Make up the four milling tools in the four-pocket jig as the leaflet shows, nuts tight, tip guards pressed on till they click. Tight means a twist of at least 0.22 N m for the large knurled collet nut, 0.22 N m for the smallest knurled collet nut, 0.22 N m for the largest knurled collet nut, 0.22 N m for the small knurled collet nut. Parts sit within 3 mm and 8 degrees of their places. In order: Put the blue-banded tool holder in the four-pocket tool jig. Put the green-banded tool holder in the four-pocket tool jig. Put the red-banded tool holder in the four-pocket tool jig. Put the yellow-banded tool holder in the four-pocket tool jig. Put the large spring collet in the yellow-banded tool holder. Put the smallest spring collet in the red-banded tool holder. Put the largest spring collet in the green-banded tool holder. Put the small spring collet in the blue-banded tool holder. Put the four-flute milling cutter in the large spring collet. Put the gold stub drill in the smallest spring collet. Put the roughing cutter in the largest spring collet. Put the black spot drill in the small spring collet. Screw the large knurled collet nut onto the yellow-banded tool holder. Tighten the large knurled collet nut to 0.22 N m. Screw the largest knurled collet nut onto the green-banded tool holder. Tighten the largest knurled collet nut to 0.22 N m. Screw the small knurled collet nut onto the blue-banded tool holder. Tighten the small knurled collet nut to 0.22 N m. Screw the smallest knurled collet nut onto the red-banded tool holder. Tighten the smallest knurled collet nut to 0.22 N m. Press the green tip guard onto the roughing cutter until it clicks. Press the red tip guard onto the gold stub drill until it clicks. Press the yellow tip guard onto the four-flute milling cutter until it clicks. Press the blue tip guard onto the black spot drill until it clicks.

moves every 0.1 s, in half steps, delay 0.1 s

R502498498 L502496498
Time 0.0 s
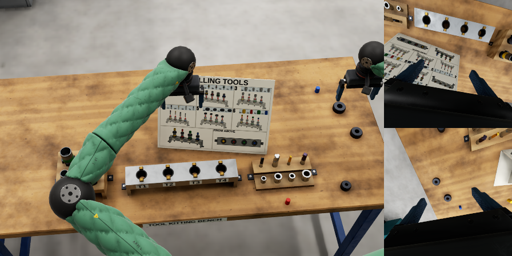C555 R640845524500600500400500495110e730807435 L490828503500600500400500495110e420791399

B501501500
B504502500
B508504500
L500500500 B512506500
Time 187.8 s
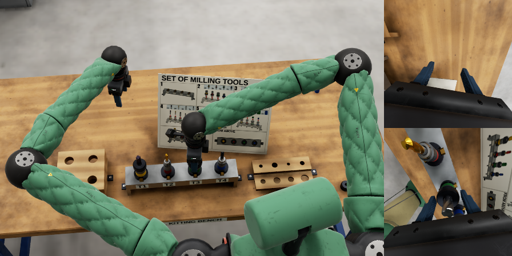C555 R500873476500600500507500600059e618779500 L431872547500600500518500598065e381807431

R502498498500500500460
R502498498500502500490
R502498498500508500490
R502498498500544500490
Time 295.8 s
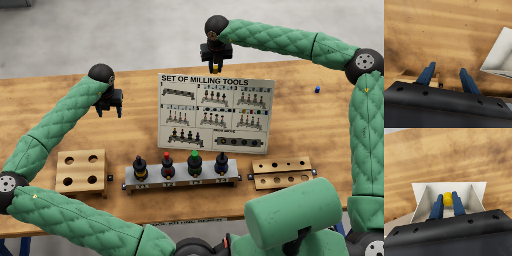C555 R518851563500600500599500513021e628778499 L422872527500600500600500497059e373805410

R448434438
R444450429
R443474421
R439492414e450488493
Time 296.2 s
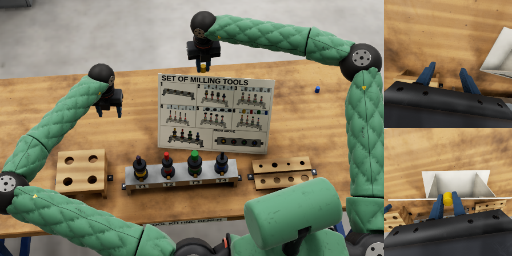C555 R506836550500600500599500513021e622769496 L422872527500600500600500497059e373805410

R441504411
R440508409
R441512411
R441514413
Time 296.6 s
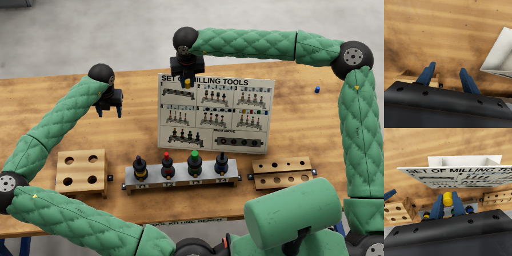C555 R492837530500600500599500513021e613765493 L422872527500600500600500497059e373805410

R441518411
R440518409
R443518411
R443520411e431504488
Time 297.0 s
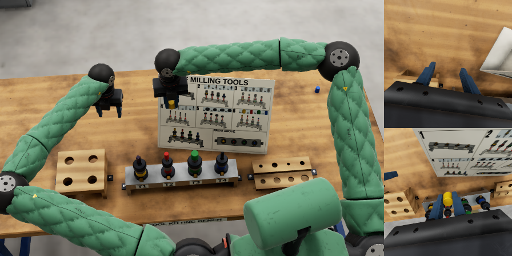C555 R479841511501600500599499513021e602763491 L422872527500600500600500497059e373805410

R443520413
R440520409
R440520409
R443520413
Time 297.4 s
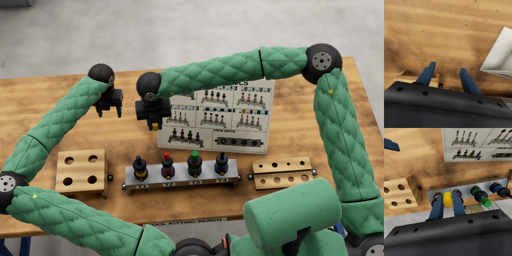C555 R465846492500600500599499513021e589761487 L422872527500600500600500497059e373805410

R451522424
R462522438
R476526458
R490524481
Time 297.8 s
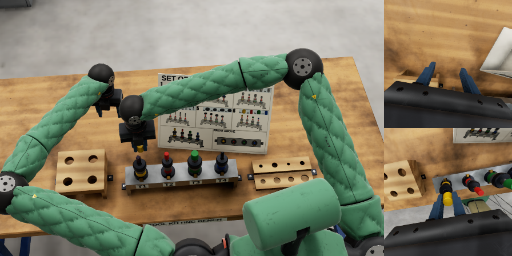C555 R454852475501600500599499513021e576762483 L422872527500600500600500497059e373805411

R499514492
hold
R502498498
hold
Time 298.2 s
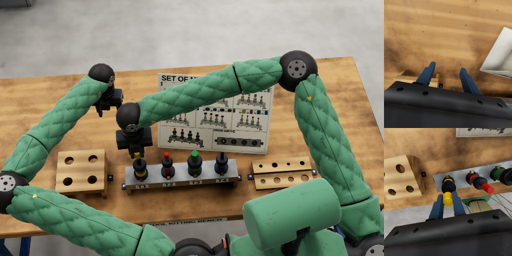C555 R452856473500600500599500513021e574764483 L422872527500600500600500497059e373805411

hold
hold
hold
R504498499
hold
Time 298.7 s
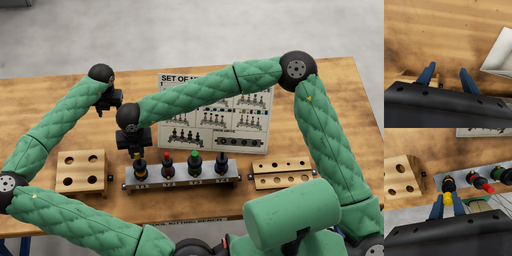C555 R452856473500600500599500513021e573764483 L422872527500600500600500497059e373805411

R504496497
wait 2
R504498497
hold
R506500497
R504504497
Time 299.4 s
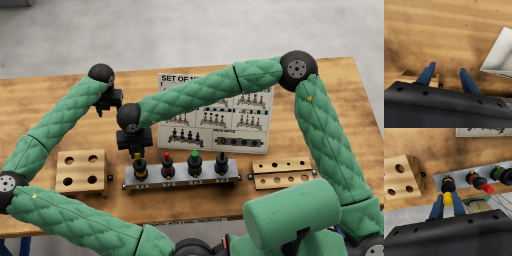C555 R452856473500600500599500513021e574764483 L422872527500600500600500497059e373805411

R502506498
R502508498
R504508497
R504508497
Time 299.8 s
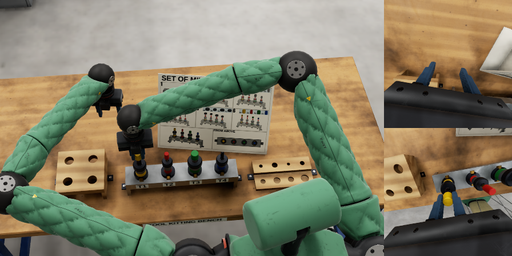C555 R453858473500600500599500513021e573764483 L422872527500600500600500497059e373805411

R502508498
R502508498
R502508500
R504508499
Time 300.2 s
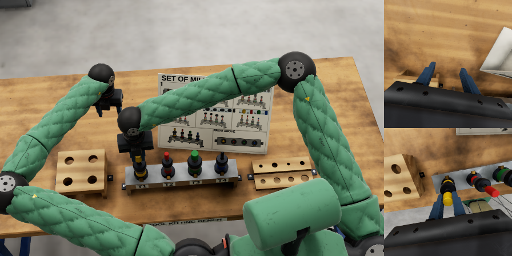C555 R453861473500600500599500513021e573766484 L422872527500600500600500497059e373805411

R504508497
R502508498
R502510498
R504514497
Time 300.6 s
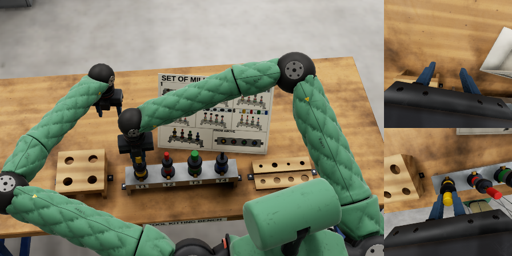C555 R453862473500600500599500513021e573766484 L422872527500600501600500497059e373805411

R504518497
R504522497
R502498498500500500500
hold
hold
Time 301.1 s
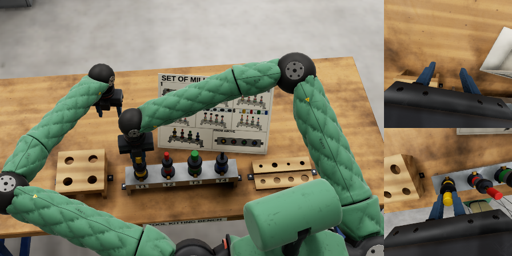C555 R453862473499600500599501513021e573767484 L422872527500600500600500497059e373805411

hold
R504498497
hold
R504498497500500500516
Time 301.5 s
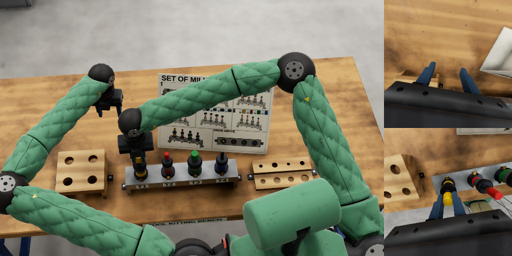C555 R452862473500600500599500513021e573766484 L422872527500600500600500497059e373805411

hold
hold
hold
R502488498
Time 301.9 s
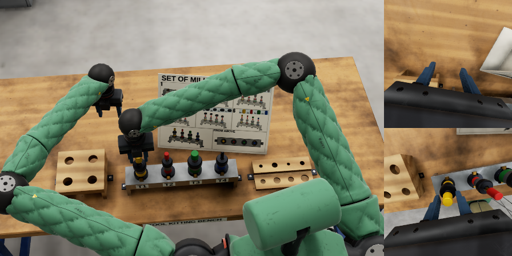C555 R453863473500600500599500513037e573766484 L422872527500600500600500497059e373805411

R502464498
R508444499500500500503
R523436504
R543446512500500500503
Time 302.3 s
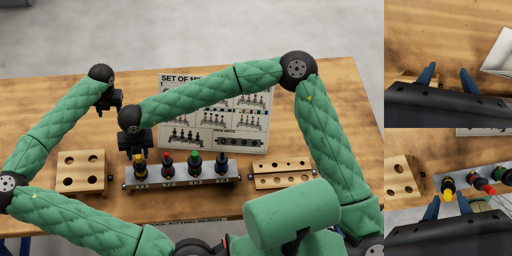C555 R453856473500600500599500513040e575763483 L422872527500600500600500497059e373805411

R571466523
R593490531
R602504534
R604510534
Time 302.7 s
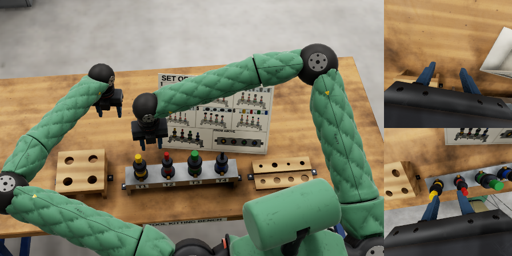C555 R467849478499600500599501513043e590759486 L422872527500600500600500497059e373805411

R602512532
R599512530
R600510532
R604510534e585512511
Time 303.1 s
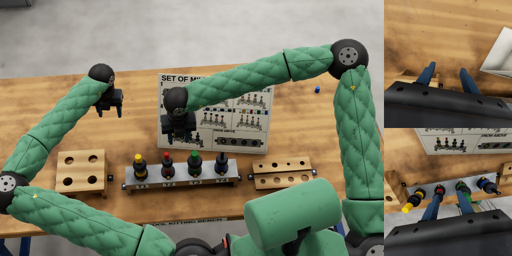C555 R489852485499600500599501513043e611759490 L422872527500600500600500497059e373805410

R602512532e583512507
R602512532e582518505
R600512532e584522503
R602510534e583522499
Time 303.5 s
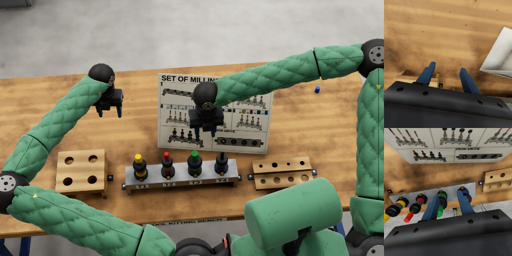C555 R512855493499600500599501513043e633760490 L422872527500600500600500497059e373805410

R604512534
R602512532
R602512534
R602512534
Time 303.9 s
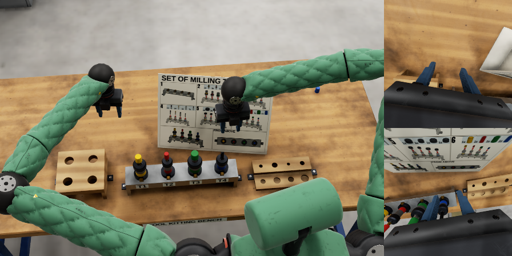C555 R534858501499600500599501513043e654764488 L422872527500600500600500497059e373805410

R598512533e574524484
R598512535e574524480
R597510539e572530481
R597512543e569532479
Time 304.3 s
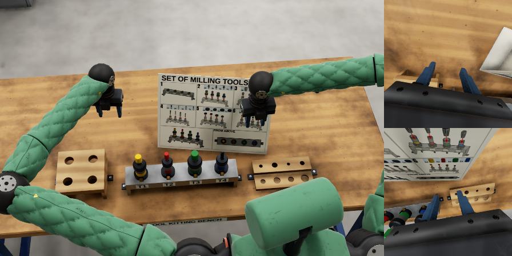C555 R556862509499600500599501513043e675768482 L422872527500600500600500497059e373805410

R598512545e563532478
R596512547e559534479
R591510552e552534482
R588512557e542532486
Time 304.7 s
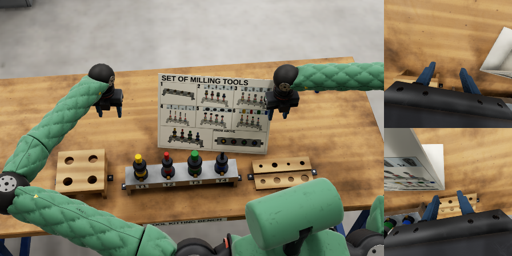C555 R577865520499600500599501513043e691775476 L422872527500600500600500497059e373805410

R585512562e535532489
R583512566e529532493
R581512572e518530499
R575512578e509528504
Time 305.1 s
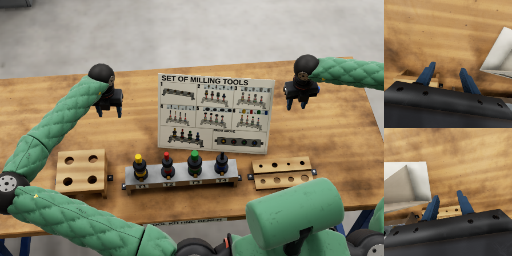C555 R596868534499600500599501513043e702781471 L422872527500600500600500497059e373805410

R566512579
R562510584
R557510587
R555514587e475524531
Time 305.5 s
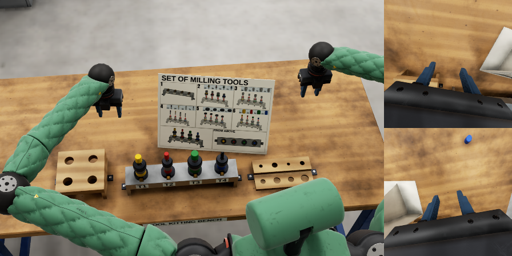C555 R611871552499600500599501513043e705786471 L422872527500600500600500497059e373805410

R553520586e472526534
R550530582e470534536
R546548575e467542541
R540562564e467546541
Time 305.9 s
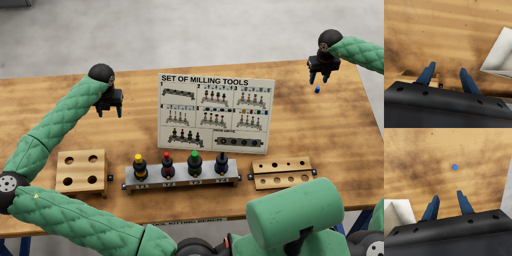C555 R622877572499600499599501513043e701792476 L422872527500600500600500497059e373805410

R528572544
R515570524
R506556509
R500534502
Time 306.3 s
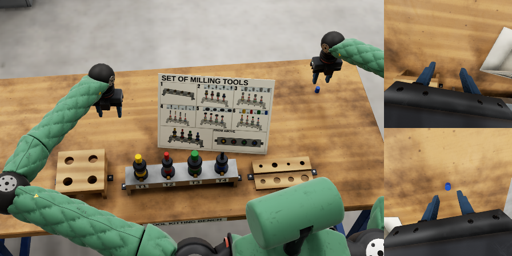C555 R629892583500600499599500513043e698800481 L422872527500600500600500497059e373805410

R500514498
hold
hold
R502512498
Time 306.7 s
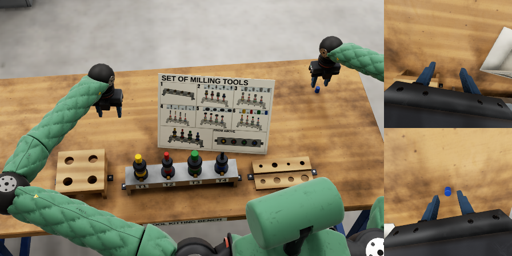C555 R629897583500600500599500513043e698803482 L422872527500600501600500497059e373805410

R502528498
R500532500
R500528500
R502524498
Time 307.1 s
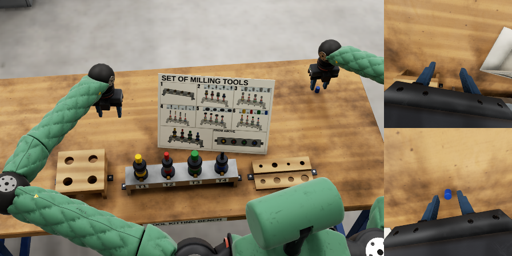C555 R629902583500600500599500513043e697805483 L422872527500600500600500497059e373805410

R504516497
R502506498e482508513
hold
R502496498
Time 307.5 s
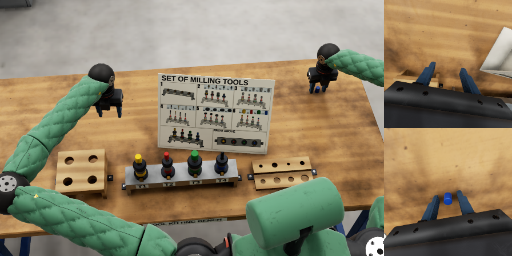C555 R629906583500600500599500513043e696807484 L422872527500600500600500497059e373805410

R504498497500500500460
R504498497500500500460
R502498498500500500460
R502498498500500500474
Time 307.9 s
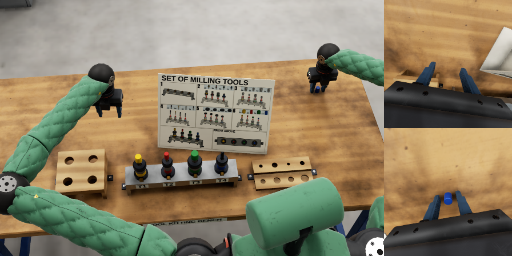C555 R629906583500600500599500513027e696806484 L422872527500600500600500497059e373806410

hold
hold
R502494498
R501472496
R498448490
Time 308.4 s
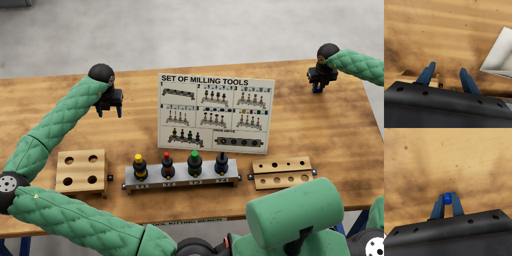C555 R629906583500600500599500513017e696806484 L422872527500600500600500497059e373806410

R489428472
R476422449
R466430429e509462484
R462448418
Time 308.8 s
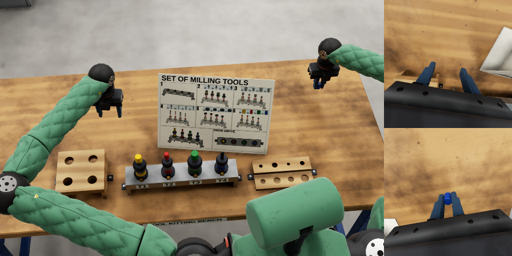C555 R626892577500600501599500513017e700799479 L422872527500600500600500497059e373806410

R457458412
R453468411
R449472414e497480494
R444472417e488476500
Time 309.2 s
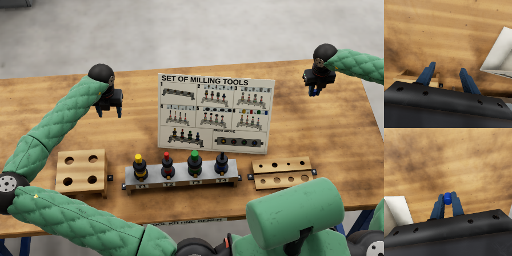C555 R616883558500600501599500513017e705792473 L422872527500600500600500497059e373805410

R436470420
R433470423
R429470424
R430470428
